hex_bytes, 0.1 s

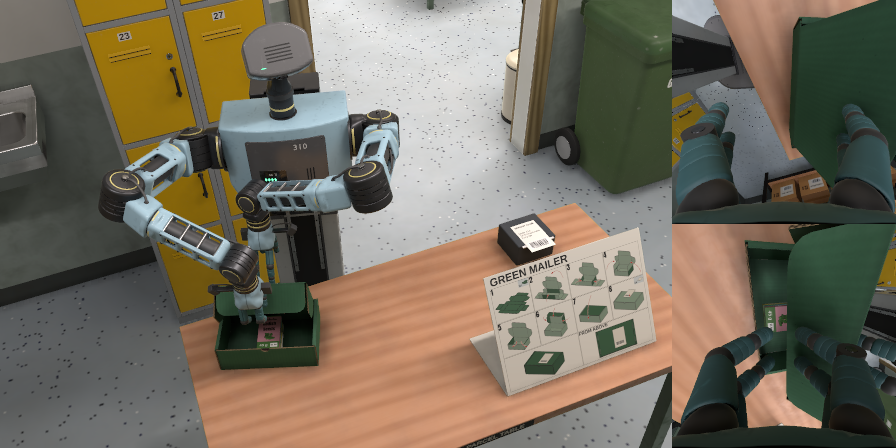R -293 1233 1118, 0 97 25, 0 -25 97, 22, tips 19 -19 131, 19 19 131, -19 19 130, -19 -19 131. L -278 1235 1276, 0 100 -5, -1 -5 -100, 112, tips 18 69 130, 19 -66 131, -19 -66 131, -19 70 129. Base. Camera 2223, -5 65 75, 100 8 0

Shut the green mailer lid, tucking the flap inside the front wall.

7FE7C982B7F47FF808A038007EB8018008237F880082A7FF8007F080180381080E81C7F98000008008008008008008008008008008007F3801800800800
